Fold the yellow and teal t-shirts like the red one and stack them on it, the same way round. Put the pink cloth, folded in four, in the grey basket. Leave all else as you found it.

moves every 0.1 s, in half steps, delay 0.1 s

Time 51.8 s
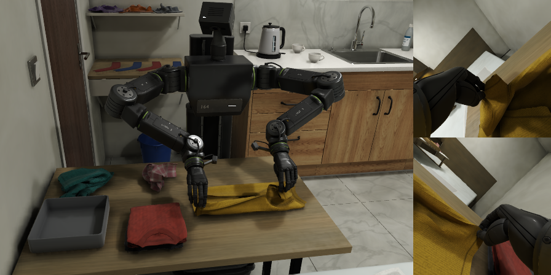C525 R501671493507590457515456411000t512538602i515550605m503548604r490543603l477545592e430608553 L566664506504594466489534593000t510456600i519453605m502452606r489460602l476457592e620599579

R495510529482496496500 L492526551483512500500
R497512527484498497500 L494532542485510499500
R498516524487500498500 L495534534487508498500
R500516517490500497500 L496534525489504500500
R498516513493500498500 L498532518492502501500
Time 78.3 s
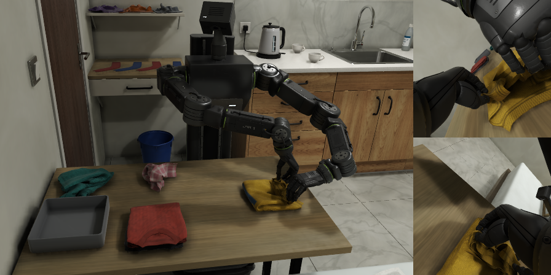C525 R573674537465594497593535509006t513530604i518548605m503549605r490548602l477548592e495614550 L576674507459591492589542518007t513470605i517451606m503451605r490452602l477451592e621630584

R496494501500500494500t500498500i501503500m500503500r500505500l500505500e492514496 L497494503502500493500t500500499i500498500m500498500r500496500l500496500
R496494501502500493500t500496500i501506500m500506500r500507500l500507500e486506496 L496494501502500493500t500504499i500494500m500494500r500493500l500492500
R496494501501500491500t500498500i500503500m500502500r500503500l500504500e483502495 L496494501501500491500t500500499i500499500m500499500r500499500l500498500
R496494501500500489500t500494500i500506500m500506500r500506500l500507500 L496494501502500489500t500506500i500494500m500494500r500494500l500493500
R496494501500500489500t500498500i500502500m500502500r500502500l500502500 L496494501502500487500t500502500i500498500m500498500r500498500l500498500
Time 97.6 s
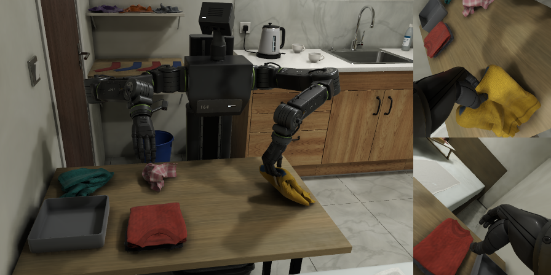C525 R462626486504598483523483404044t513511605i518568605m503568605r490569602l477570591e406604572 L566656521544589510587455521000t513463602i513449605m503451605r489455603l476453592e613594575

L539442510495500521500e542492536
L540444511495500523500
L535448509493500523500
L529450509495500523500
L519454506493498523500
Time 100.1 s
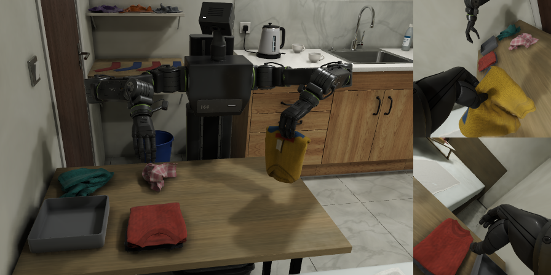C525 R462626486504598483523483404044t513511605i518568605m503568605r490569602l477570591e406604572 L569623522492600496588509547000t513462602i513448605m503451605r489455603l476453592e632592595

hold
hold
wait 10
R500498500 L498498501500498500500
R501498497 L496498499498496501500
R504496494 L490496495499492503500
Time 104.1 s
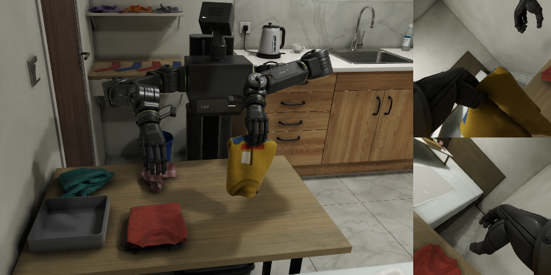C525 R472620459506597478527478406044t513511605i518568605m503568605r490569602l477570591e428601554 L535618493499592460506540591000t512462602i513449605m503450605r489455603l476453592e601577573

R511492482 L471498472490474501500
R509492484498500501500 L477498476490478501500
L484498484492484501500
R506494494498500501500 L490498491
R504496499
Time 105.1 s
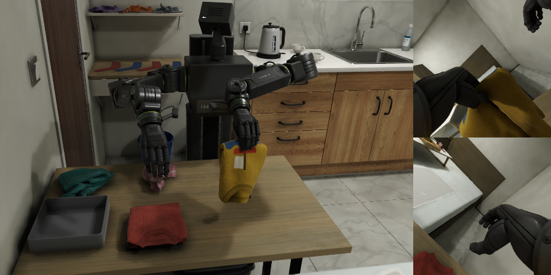C525 R474619454507597477528476407044t513511605i518568605m503568605r490569602l477570591e433600551 L529618486507588454488547587000t512462602i513449605m503450605r489455603l476453592e587579567

L501498504500498500500
hold
R504498505
hold
R506498504
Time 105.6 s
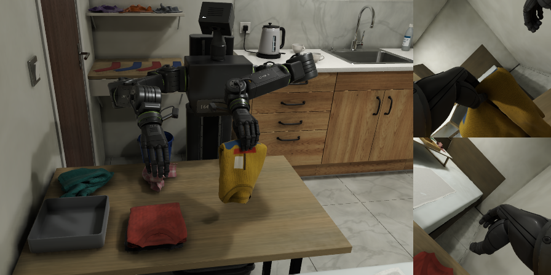C525 R474619454507597477528476407044t513511605i518568605m503568605r490569602l477570591e433600551 L529618486507588454487547587000t512462602i513449605m503450605r489455603l476453592e587579567

hold
hold
hold
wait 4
Re509514495
Re514538493
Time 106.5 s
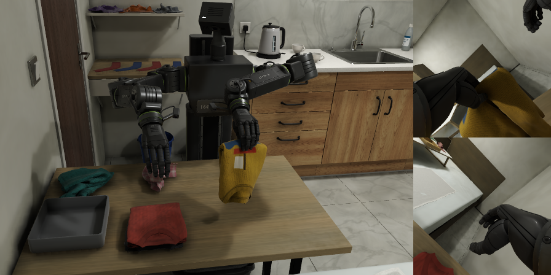C525 R475619454507597477528476407044t513511605i518568605m503568605r490569602l477570591e433600551 L529618486507588454487547587000t512462602i513449605m503450605r489455603l476453592e587579567

Re521552488
Re529562486 Le497500499
Re537560485
Re544562487
Re550558487
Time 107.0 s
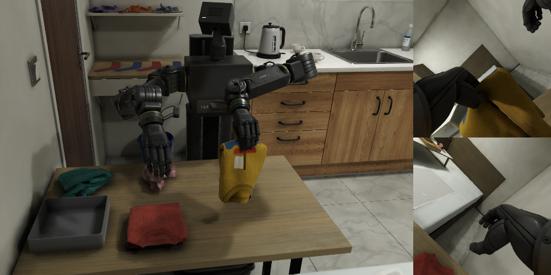C525 R475619454507597477528476407044t513511605i518568605m503568605r490569602l477570591e437609550 L529618486507588454487547587000t512462602i513449605m503450605r489455603l476453592e587579567

Re557556488
Re564550488
Re566542490
Re573538491
R501498504e581528491
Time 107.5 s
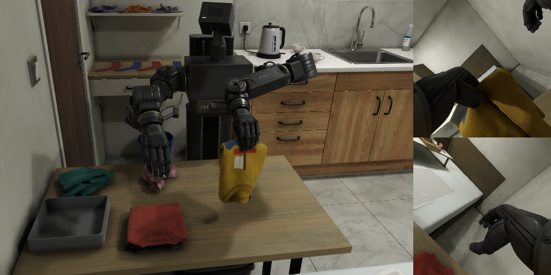C525 R475619454507597477528476407044t513511605i518568605m503568605r490569602l477570591e447619547 L529618486507588454487547587000t512462602i513449605m503450605r489455603l476453592e587579567

Re581522495
hold
R501500504
L501498502
hold
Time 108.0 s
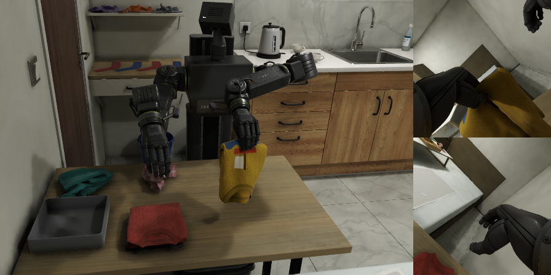C525 R475619454507597477528476407044t513511605i518568605m503568605r490569602l477570591e459624546 L529618486507588454487547587000t512462602i513449605m503450605r489455603l476453592e587579567

hold
hold
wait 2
B499494500
B497484500
B494471500
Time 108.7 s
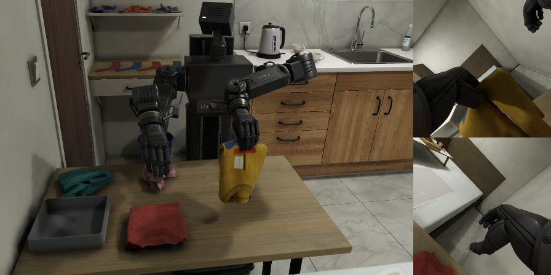C525 R474619454506597477528476407044t513511605i518568605m503568605r490569602l477570591e459624546 L528618486507588454487547587000t512462602i513449605m503450605r489455603l476453592e586579567

R491500503 B491459500
B489449500
B488443500
B488440500
B488439501
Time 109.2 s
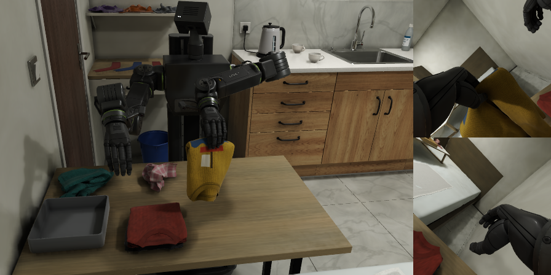C525 R448619456507597477528476407044t513511605i518568605m503568605r490569602l477570591e436624548 L502618488507588454487547587000t512462602i513449605m503450605r489455603l476453592e563579569

B488441501
B489445500
B490452500
B492462500
B494474500
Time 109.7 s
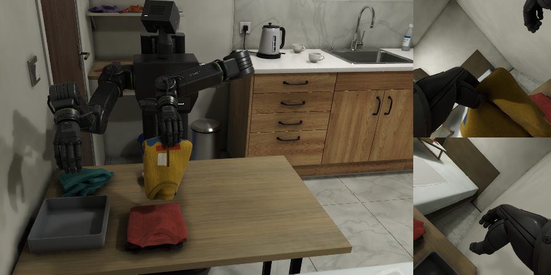C525 R418619457507597477528476407044t513511605i518568605m503568605r490569602l477570591e405624549 L472618489507588454487547587000t512462602i513449605m503450605r489455603l476453592e533579570

B497487500
hold
hold
hold
hold
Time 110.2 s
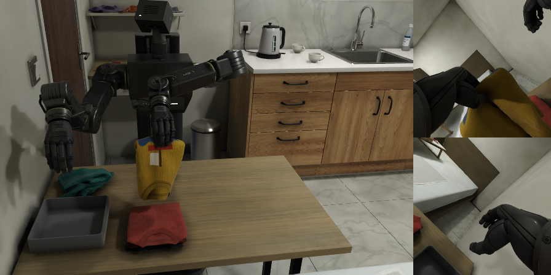C525 R414619457507597477528476407044t513511605i518568605m503568605r490569602l477570591e399624550 L468618489507588454487547587000t512462602i513449605m503450605r489455603l476453592e526579571

hold
hold
hold
hold
hold
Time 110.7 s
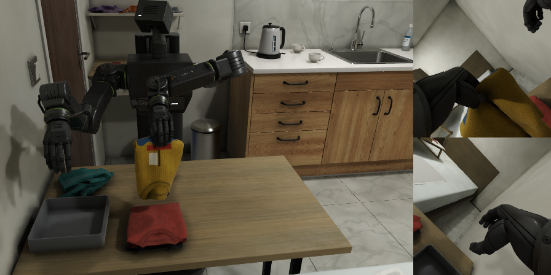C525 R414619457507597477528476407044t513511605i518568605m503568605r490569602l477570591e398624550 L468618489507588454487547587000t512462602i513449605m503450605r489455603l476453592e526579571

hold
hold
hold
hold
hold
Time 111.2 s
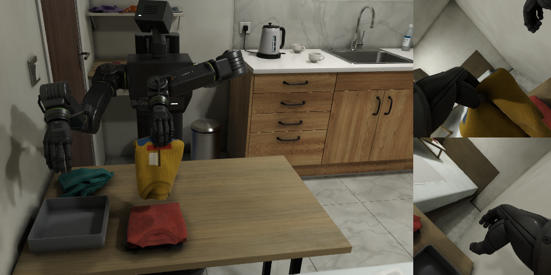C525 R414619457507597477528476407044t513511605i518568605m503568605r490569602l477570591e398624550 L468618489507588454487547587000t512462602i513449605m503450605r489455603l476453592e526579571

hold
hold
hold
hold
hold
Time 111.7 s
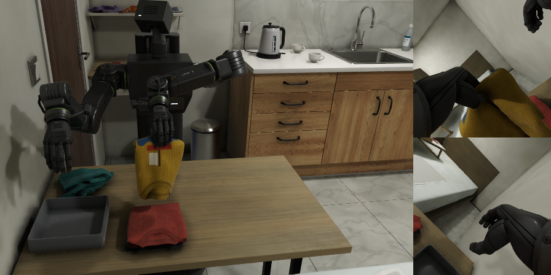C525 R414619457507597477528476407044t513511605i518568605m503568605r490569602l477570591e398624550 L468618489507588454487547587000t512462602i513449605m503450605r489455603l476453592e526579571

hold
hold
hold
hold
hold
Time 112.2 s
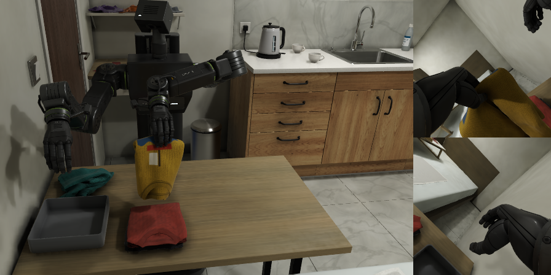C525 R414619457507597477528476407044t513511605i518568605m503568605r490569602l477570591e398624550 L468618489507588454487547587000t512462602i513449605m503450605r489455603l476453592e526579571

hold
hold
hold
hold
hold
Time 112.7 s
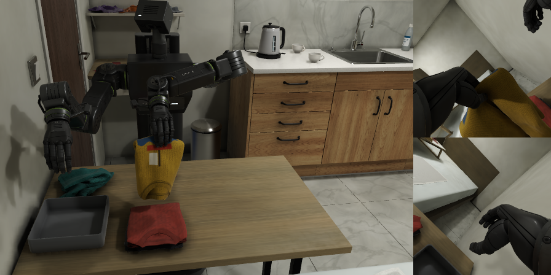C525 R414619457507597477528476407044t513511605i518568605m503568605r490569602l477570591e398624550 L468618489507588454487547587000t512462602i513449605m503450605r489455603l476453592e526579571

hold
L502498499498500501500
L500498494496500499500
L500500483493500498500
L501500472489500498500
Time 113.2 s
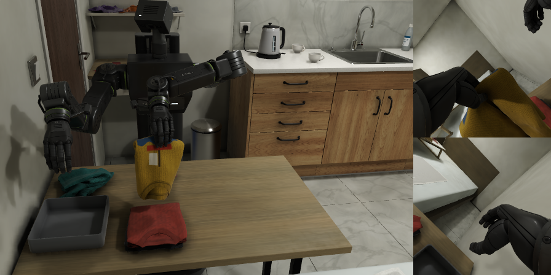C525 R414619457507597477528476407044t513511605i518568605m503568605r490569602l477570591e398624550 L468618489507588453487548587000t512462602i513449605m503450605r489455603l476453592e525579571

L503502461485500499500
L504504450480500498500
L503506442476500498500
L503508435473500497500e466534482
L503510435471500495500
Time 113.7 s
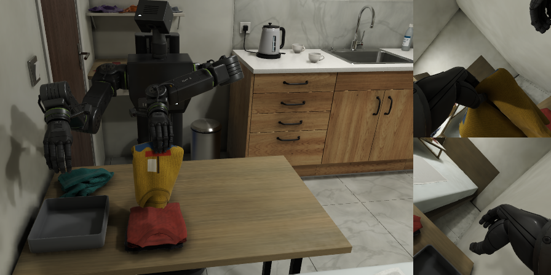C525 R414619457507597477528476407044t513511605i518568605m503568605r490569602l477570591e398624550 L468619479509582443488557581000t512462602i513449605m503450605r489455603l476453592e522583569

L503510435471500495500
L504514437471500495500
L504518439469500496500
L505526441469500496500
L504532444469500496500
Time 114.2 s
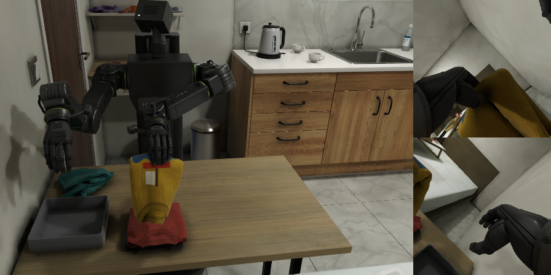C525 R413619457507597477528476407044t513511605i518568605m503568605r490569602l477570591e398624550 L468621465511570429489572569000t512462602i513449605m503450605r489455603l476453592e516591565

L505538447469500496500e454584490
L503542454471500495500e452590491
L504540463475500496500e450586496
L505536471480500496500e455574503
L504528482485500499500e461560503
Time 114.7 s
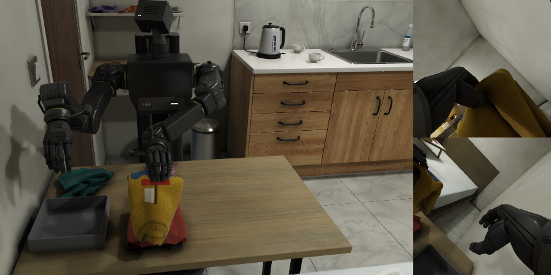C525 R413619457507597477528476407044t513511605i518568605m503568605r490569602l477570591e398624550 L469628455513555418492583555000t512462602i513449605m503450605r489455603l476453592e507605563

L503520490489500500500
hold
L503504501
hold
hold
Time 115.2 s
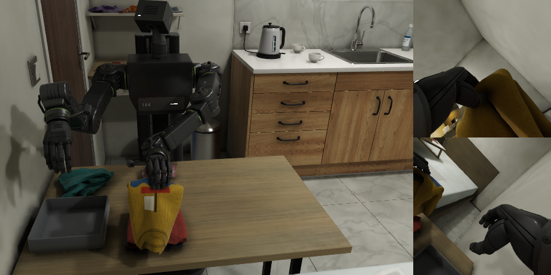C525 R413619457507597477528476407044t513511605i518568605m503568605r490569602l477570591e398624550 L469631452513550415492586550000t512462602i513449605m503450605r489455603l476453592e502613564

hold
hold
hold
L504496505
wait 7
B503500500
B512499500
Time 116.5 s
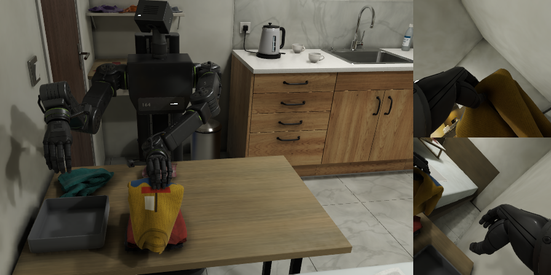C525 R413619457507597477528476407044t513511605i518568605m503568605r490569602l477570591e398624550 L469631452513550415492586550000t512462602i513449605m503450605r489455603l476453592e503613564

B524497500
B535495500
B541494500
B543495500
B539495500
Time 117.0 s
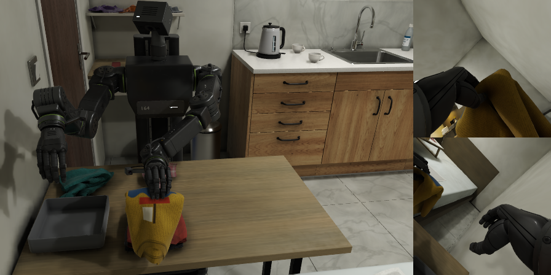C525 R414619443507597477528476407044t513511605i518568605m503568605r490569602l477570591e399624536 L469632438513550415492586550000t512462602i513449605m503450605r489455603l476453592e502613550

B530496500
B518498500
hold
hold
hold
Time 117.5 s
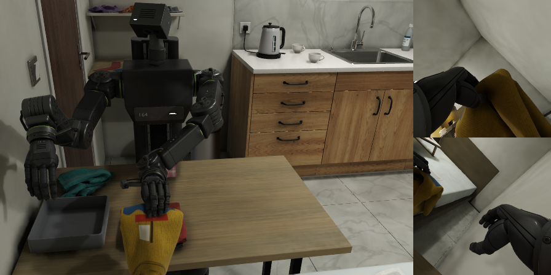C525 R414619429507597477528476407044t513511605i518568605m503568605r490569602l477570591e399624522 L470632424513550415492586550000t512462602i513449605m503450605r489455603l476453592e504612536

hold
hold
hold
hold
hold
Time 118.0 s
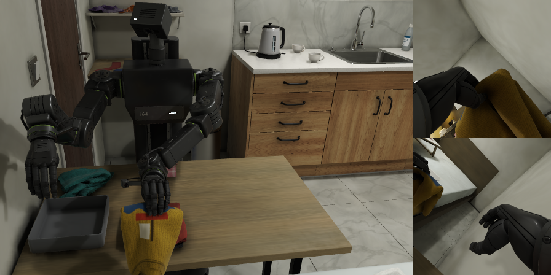C525 R414619430507597477528476407044t513511605i518568605m503568605r490569602l477570591e399624523 L470632425513550415492586550000t512462602i513449605m503450605r489455603l476453592e503613537

hold
hold
hold
hold
hold
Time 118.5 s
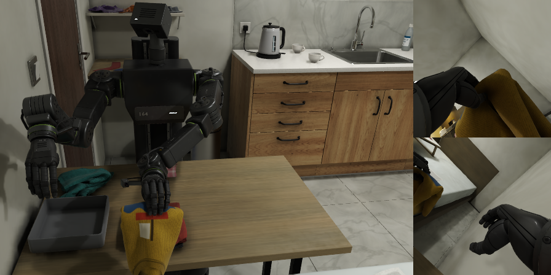C525 R414619430507597477528476407044t513511605i518568605m503568605r490569602l477570591e399624523 L470631425513550415492586550000t512462602i513449605m503450605r489455603l476453592e503613537

hold
hold
hold
hold
hold
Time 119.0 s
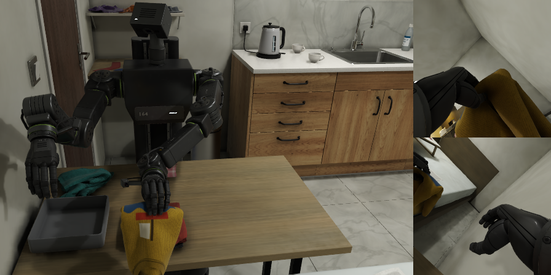C525 R414619430507597477528476407044t513511605i518568605m503568605r490569602l477570591e399624523 L470631425513550415492586550000t512462602i513449605m503450605r489455603l476453592e503613537

hold
hold
hold
hold
hold
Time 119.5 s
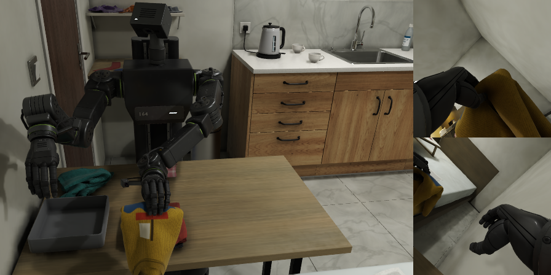C525 R414619430507597477528476407044t513511605i518568605m503568605r490569602l477570591e399624523 L470631425513550415492586550000t512462602i513449605m503450605r489455603l476453592e503613537

L504500505
L505504507502500499500
L505512509504500501500e504516499
L506518511505500502500e509520501
L508528512507500502500e514528504
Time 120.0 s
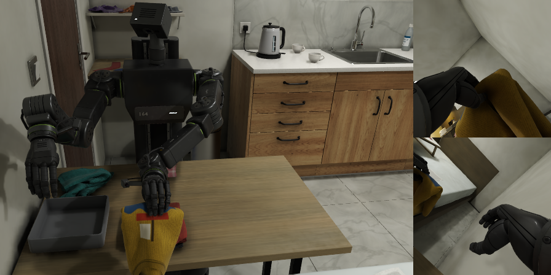C525 R414619430507597477528476407044t513511605i518568605m503568605r490569602l477570591e399624523 L470632426513551415492586550000t512462602i513449605m503450605r489455603l476453592e504613537

L509536514509500501500e514528504
L512542515513500502500e518534504
L510548518513500502500e517538505
L510550518516500503500e515540505
L508552516516502503500e511542507
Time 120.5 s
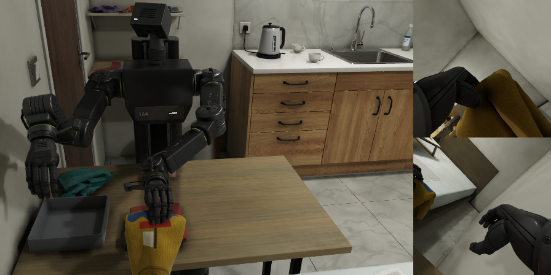C525 R414619430507597477528476407044t513511605i518568605m503568605r490569602l477570591e399624523 L471640428512557419491582556000t512462602i513449605m503450605r489455603l476453592e508618537

L505554515516502503500e505536507
L505556513513500502500e496530508
L502558512513500502500
L500560511516500503500
L500560511516500503500
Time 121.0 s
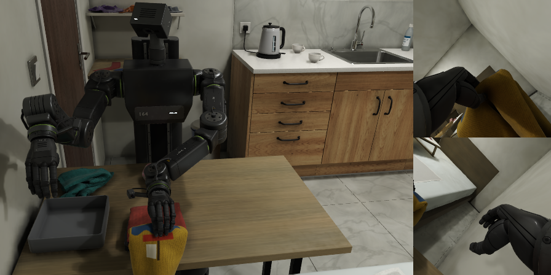C525 R414619430507597477528476407044t513511605i518568605m503568605r490569602l477570591e399624523 L472651430511565425490576564000t512462602i513449605m503450605r489455603l476453592e510625538

L501558510516500503500
L500552513515500501500
L500544517513500502500
L497538529513500502500
L497530539511500502500
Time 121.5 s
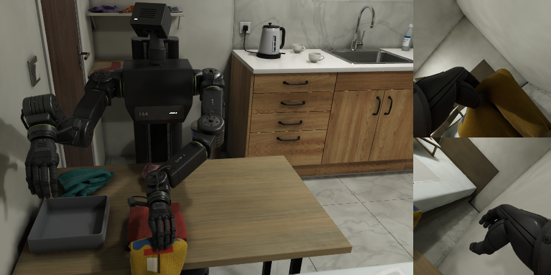C525 R414619430507597477528476407044t513511605i518568605m503568605r490569602l477570591e399624523 L472663432510573432490569572000t512462602i513449605m503450605r489455603l476453592e508629539

L494520551511500502500e539506503
L494512557e546504505
L493506560507500502500e544502504
L494502555
L496500548
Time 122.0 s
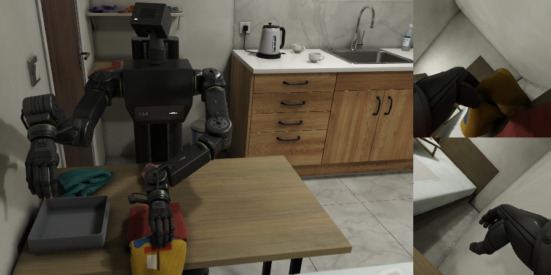C525 R414619430507597477528476407044t513511605i518568605m503568605r490569602l477570591e399624523 L470667441509577437489564576000t512462602i513449605m503450605r489455603l476453592e515631540

L497498539
L498498530
L499498522
L498498513
hold
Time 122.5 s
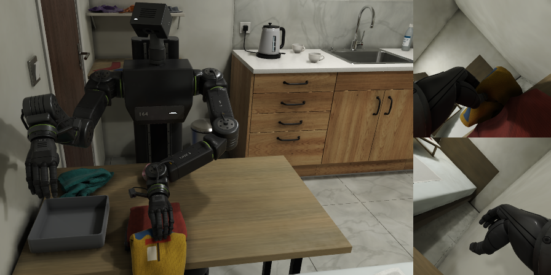C525 R414619430507597477528476407044t513511605i518568605m503568605r490569602l477570591e399624523 L469667448509578438489563577000t512462602i513449605m503450605r489455603l476453592e520631541

hold
hold
hold
hold
L501498502
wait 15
L501496504
L500494506498500501500
L500490511
L499486515497500499500
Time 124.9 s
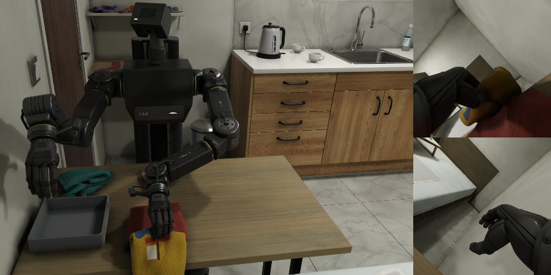C525 R414619430507597477528476407044t513511605i518568605m503568605r490569602l477570591e399624523 L469667449509578438489563577000t512462602i513449605m503450605r489455603l476453592e521632541

L499482522497500499500
L498478526496500499500
L497478533496500499500
L495478535496500499500
L495480540e515494501
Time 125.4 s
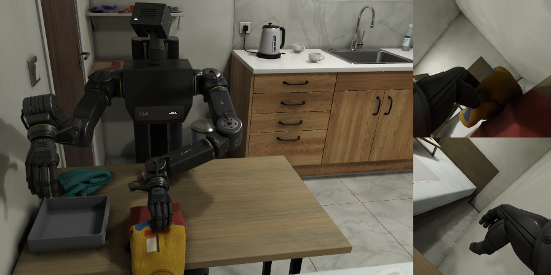C525 R414619430507597477528476407044t513511605i518568605m503568605r490569602l477570591e399624523 L469664453509576436489565575000t512462602i513449605m503450605r489455603l476453592e523631541

L495482540e515492501
L495482542
L495484542
L495486542503500501500
L495488540
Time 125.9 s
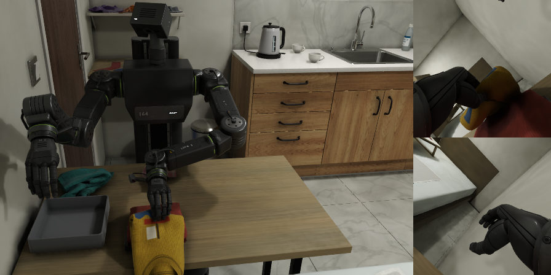C525 R414619430507597477528476407044t513511605i518568605m503568605r490569602l477570591e399624523 L467661460509576435489565575000t512462602i513449605m503450605r489455603l476453592e527630542

L497492535
L498494530
L498496524
L498498518
hold
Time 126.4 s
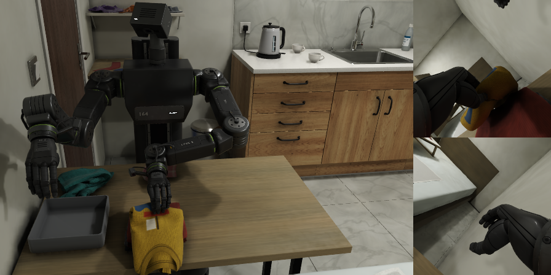C525 R414619430507597477528476407044t513511605i518568605m503568605r490569602l477570591e399624523 L467659466509576436489565576000t512462602i513449605m503450605r489455603l476453592e529631543

hold
hold
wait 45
B493500500
B478500500
B464500500
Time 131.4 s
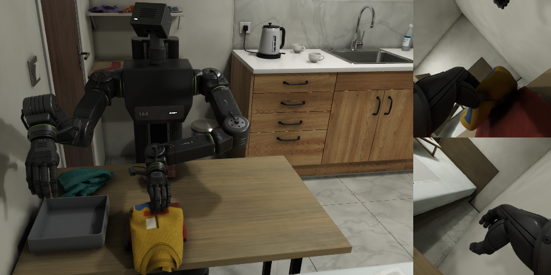C525 R414619430507597477528476407044t513511605i518568605m503568605r490569602l477570591e399624523 L466660467509577436489564576000t512462602i513449605m503450605r489455603l476453592e529631544

B459500500
B464500500
B479500500
hold
hold
